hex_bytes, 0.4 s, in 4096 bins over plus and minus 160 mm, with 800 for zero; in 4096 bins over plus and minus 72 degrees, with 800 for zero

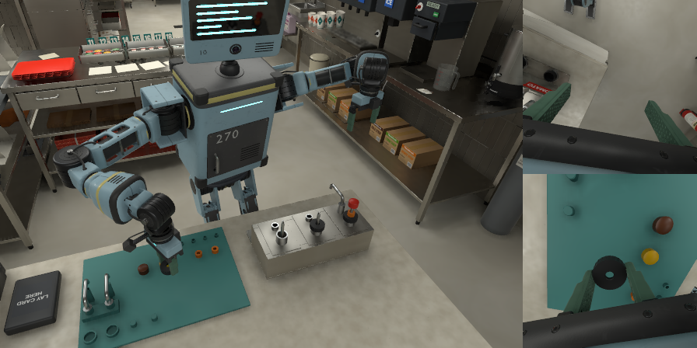R -251 799 623, 0 100 -1, -72 0 69, 45. L 384 609 1130, 0 100 0, 84 0 54, 110. Base. Camera 906, 1 60 80, 100 -2 0

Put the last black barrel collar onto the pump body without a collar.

49664966D7F880963BADF800800800800800800000800800800
